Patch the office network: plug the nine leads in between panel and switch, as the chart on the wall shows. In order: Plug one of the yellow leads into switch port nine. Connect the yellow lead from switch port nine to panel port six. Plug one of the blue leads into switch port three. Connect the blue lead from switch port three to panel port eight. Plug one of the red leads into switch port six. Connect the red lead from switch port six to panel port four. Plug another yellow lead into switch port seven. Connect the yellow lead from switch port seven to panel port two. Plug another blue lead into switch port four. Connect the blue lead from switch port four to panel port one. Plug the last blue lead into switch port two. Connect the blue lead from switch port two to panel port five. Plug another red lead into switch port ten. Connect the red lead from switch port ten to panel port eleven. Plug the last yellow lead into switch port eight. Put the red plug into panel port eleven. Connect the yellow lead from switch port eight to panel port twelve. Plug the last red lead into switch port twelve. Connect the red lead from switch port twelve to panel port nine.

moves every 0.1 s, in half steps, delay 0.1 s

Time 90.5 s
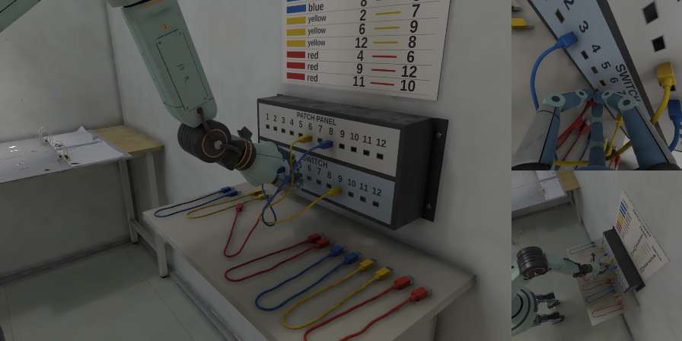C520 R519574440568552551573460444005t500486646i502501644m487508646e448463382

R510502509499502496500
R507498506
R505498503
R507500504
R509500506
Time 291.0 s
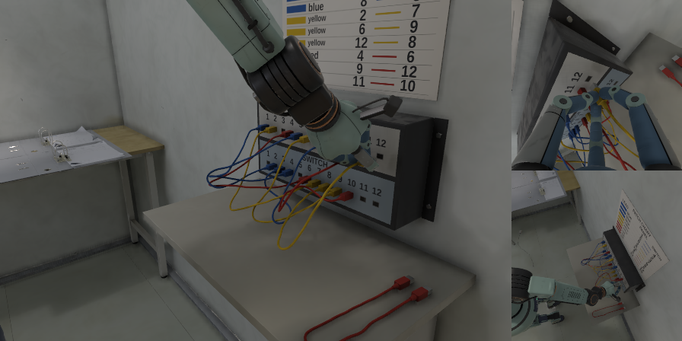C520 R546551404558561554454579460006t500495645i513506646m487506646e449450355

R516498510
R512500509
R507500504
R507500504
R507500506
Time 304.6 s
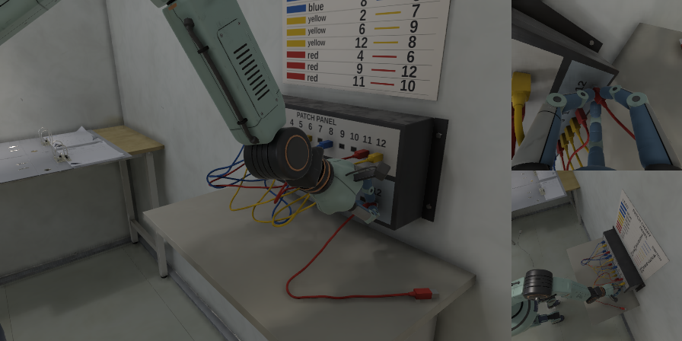C520 R549575406569553549457585469015t500486646i514507646m485507646e462466362

R488502491510500486500t500497500i502502500
Rm499500500
Ri500499500m500499500
Rt500505500i496497500m504497500
hold
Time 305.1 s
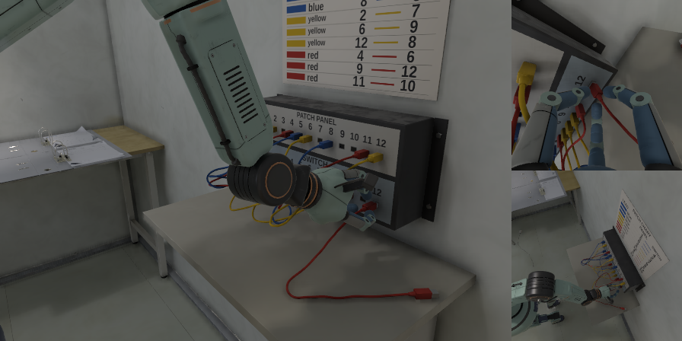C520 R547575404573544552464590474023t500480647i517510647m483510647e464468362

Rt500505500i495497500m505497500
Rt500505500i495497500m505497500
Rt500505500i495497500m505497500
Rt500505500i495497500m505497500
Rt500505500i495497500m505497500
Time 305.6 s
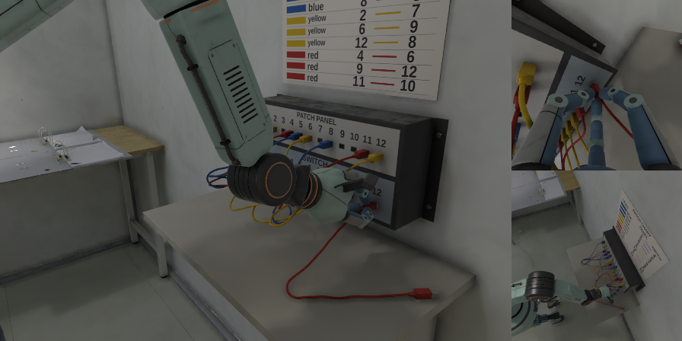C520 R547575404573544552464590474008t500489647i510506647m489506647e464468362

Rt500505500i499500499m501500499
Rt500505500
R505498503t500505500
R511498507t500505500
R514498510t500505497i491495496m509495496
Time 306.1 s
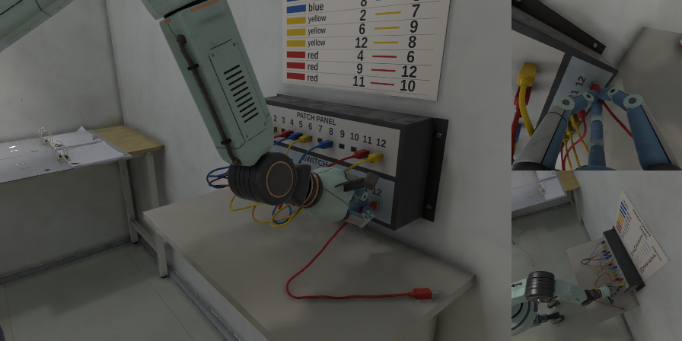C520 R547574404573544552464590474003t500496647i510507647m490507647e464468362

R517496513
R521498516t500503497i490493495m510493495
R523498516501500498500
R517500513
R513500512
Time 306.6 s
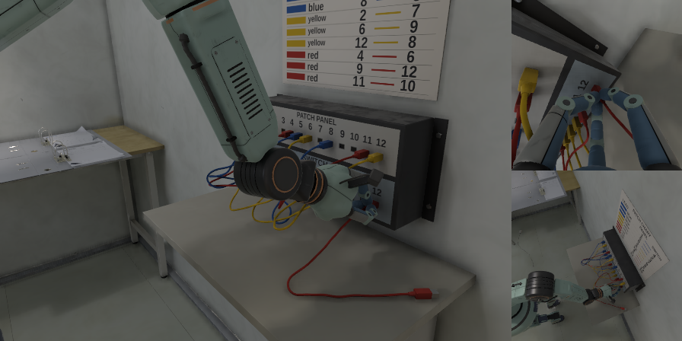C520 R549574405573545552464589474003t500498645i510507647m489507647e464468362

R503502503t500499500i493495497m507495497
R493502496t500492501i499498498m501498498
R493502496t500487501i503501499m497501499
Rt500488501i504502499
Rt500493501i504503501
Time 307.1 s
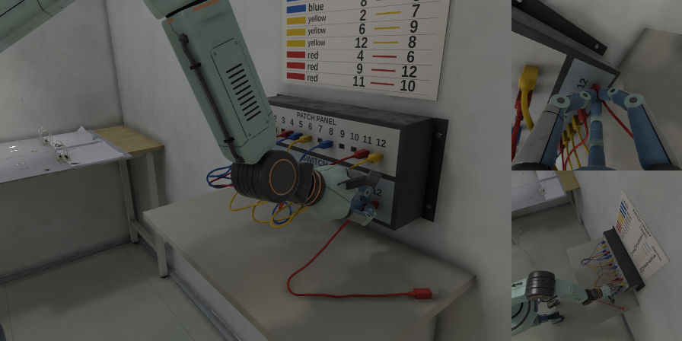C520 R548574405573544552465590474008t500489646i511506646m489506646e464468362

hold
R497500497t500497500i503502500m497502500
R481490487t500497500
R467482469499502502500t500496500i503502500m496502501
R481500445496506509500m498502500
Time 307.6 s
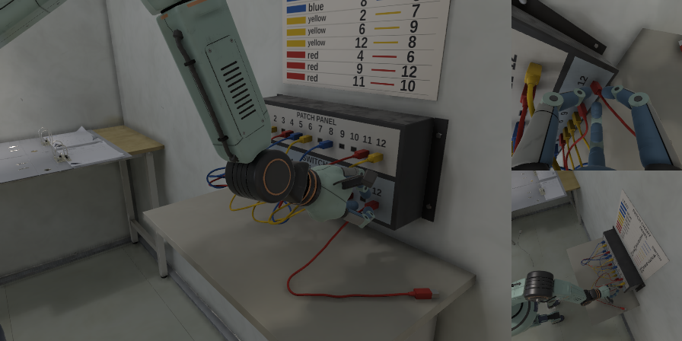C520 R545573403573544552464590474020t500482647i516509646m485509646e463467362

R509526428492512516500
R534548424489516520500m499501500
R550560428488518522500
R553562431488520522500
R548554436489518520500
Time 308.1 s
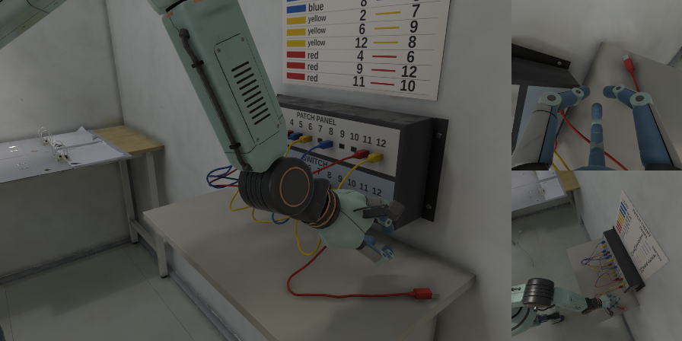C520 R551583384571560538447580473024t500480647i517510647m483510646e466467355

R535540453492514514500
R523528469494510509500
R510514486
hold
R500500500
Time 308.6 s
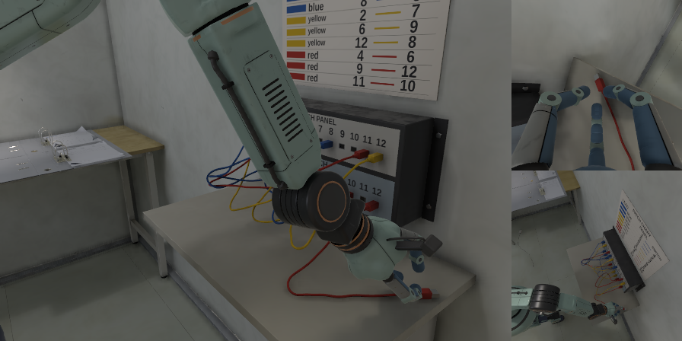C520 R558592374568568528437573473024t500480647i517510647m483510647e471474352

hold
hold
R517514506
R534528513500498500500
R536532513
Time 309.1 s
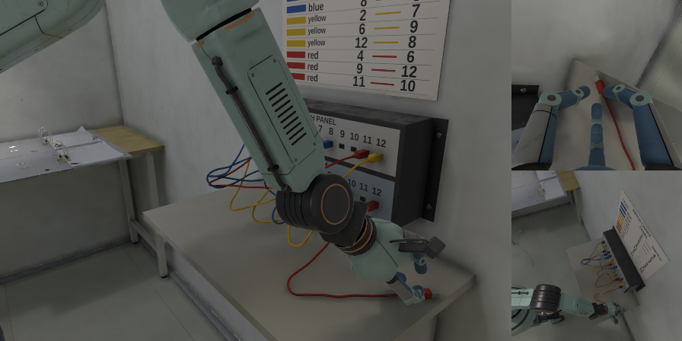C520 R560594375567568528437573473024t500480647i517510647m483510647e472476352

R528528511500498500500
R516522508
R507520504
R502512501
hold
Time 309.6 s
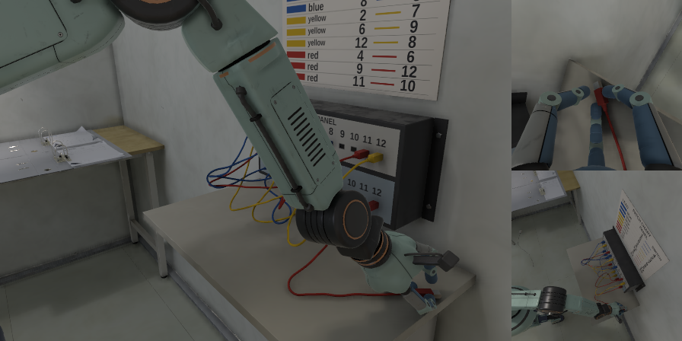C520 R566600377567568529438573472022t500480647i517508646m483508646e476484353

R502506501i501503501
Rt500505500i496500501m504501501
Rm504500501
Rt500505500
Rt500505500i499502500m500502501
Rt500505500
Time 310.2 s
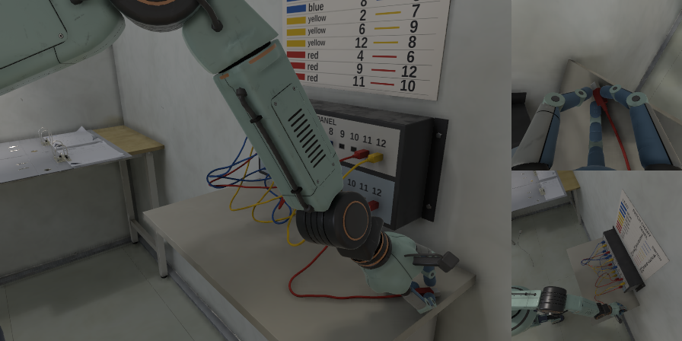C520 R566600377567568529438573472015t500484647i515506647m485506646e476485354

Rt500505500m499503500
Rt500505500
Rt500505499
Rt500502498i497500499m503501499
Rt500505497i492497497m509498497
Rt500508495i487495494m513495494
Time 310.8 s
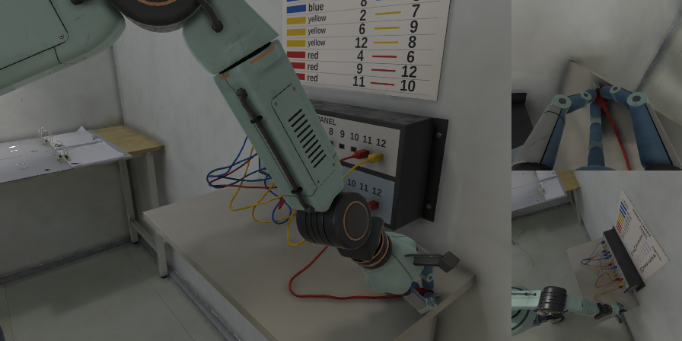C520 R566600377567568529438573473012t500491647i515506646m485506646e476485354

Ri487495493m513495494
R498500499t500508496
R498494499m511496495
R500482500
R501470498i487495494
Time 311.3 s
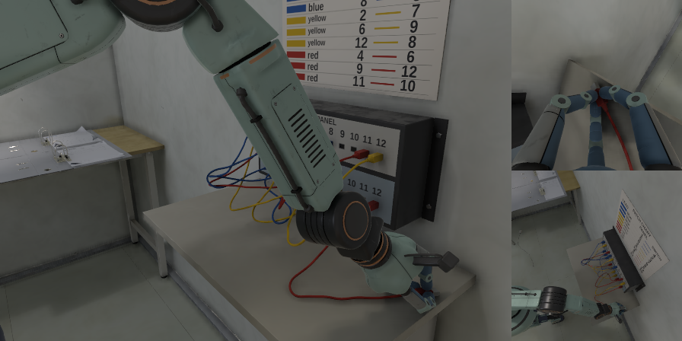C520 R566600377567568529438573472007t500493645i513505646m487505645e476484354

R501460498t500505497
R500456500i487495493m511496494
R500458500t500504498
R500468500m512496494
R500480500i486495493
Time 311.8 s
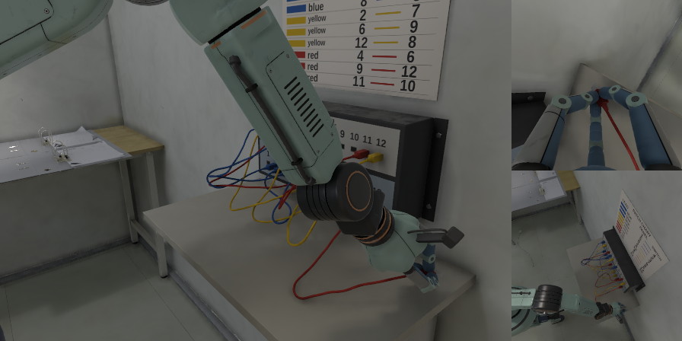C520 R566590377567568529438573472006t500494644i513505646m487505645e472477353

R500490500i486496493
hold
Rm512497495
hold
R490492506502498501500
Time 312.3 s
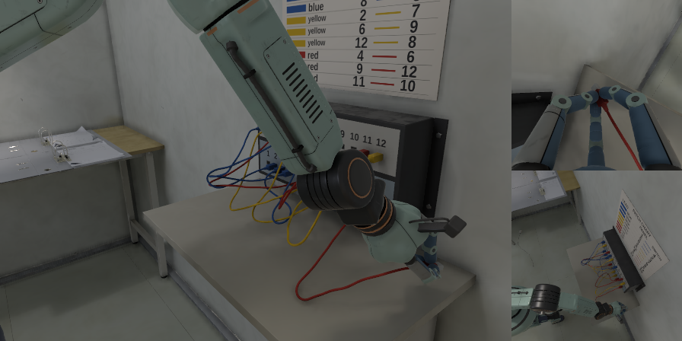C520 R566587377567568529438573472006t500494645i513506646m487505645e471475353

R474472512502496501500t500503498m512496494
R454450519500492500500
R437434527500490500500
R430424531502490499500t500503499i485496492m512497494
R428422531503488497500
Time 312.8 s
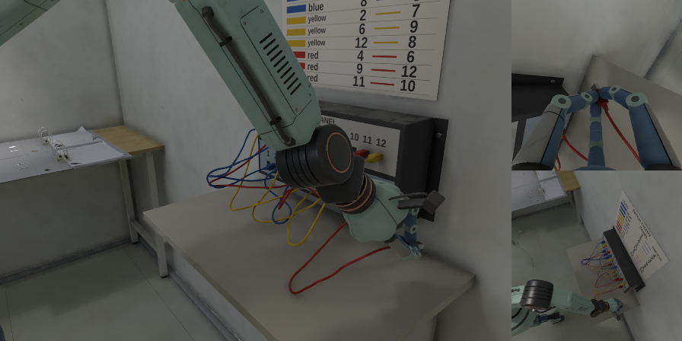C520 R557577381566568533439573470006t500494644i513505646m488505645e464464353

R425422532503486497500
R423422532503486497500
R425422534503486495500m513497494
R426422538504486493500
R430432548504484493500
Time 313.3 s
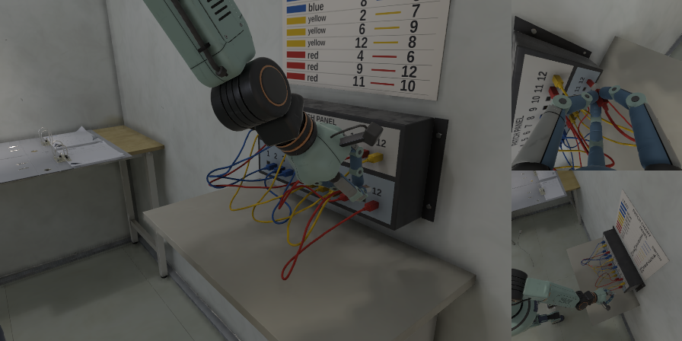C520 R537556390564564542446577465006t500494645i513506646m488506645e445446353

R439446567504478493500
R462478581505476495500t500502499i485497492
R493514589504478499500
R521532584504484501500
R536528569502488501500
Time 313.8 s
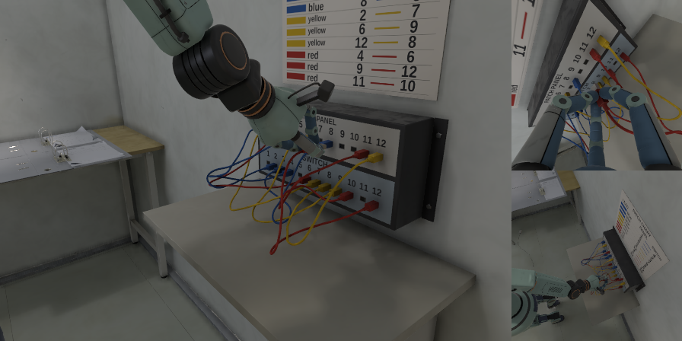C520 R524546409559559556457581460006t500494645i513506646m488506645e436441355

R538518551
R536510534
R528506520
R514502508502500499500i484497492
hold
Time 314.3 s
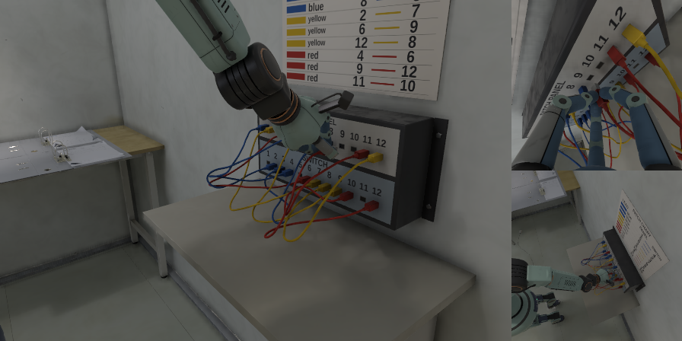C520 R533551422555559559459581458006t500494645i513506646m488506645e445449362

R498498499
Rm513497493
hold
R502500501t500501499
R509500504498500501500
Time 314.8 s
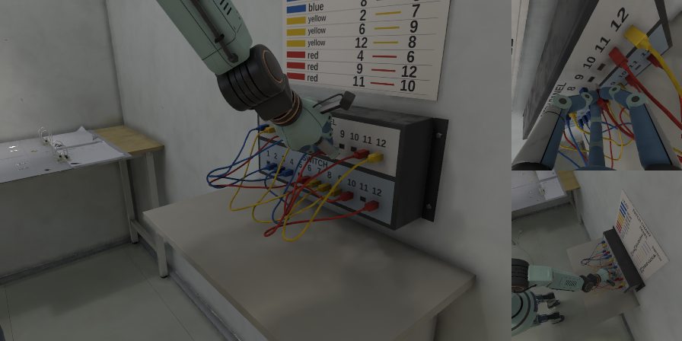C520 R533551422556558560460582459006t500494645i513506646m488506645e445449362

R516498510495500505500
R514498510m513497494
R507500506
R505500503
R507500504
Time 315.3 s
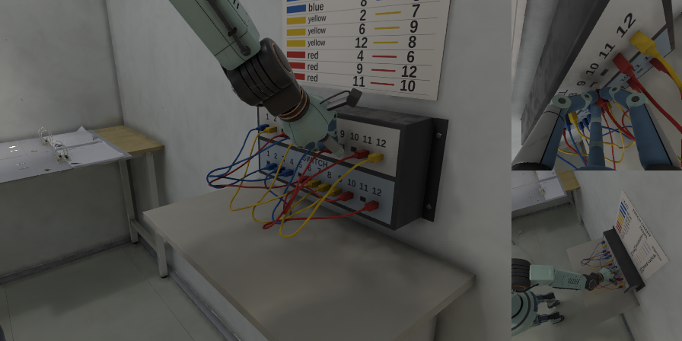C520 R536551424554560558458580457007t500494645i513506646m488506645e446450363

R509500506
R511500507
R512498509
R514500510t500506497i489494494m511495495
hold
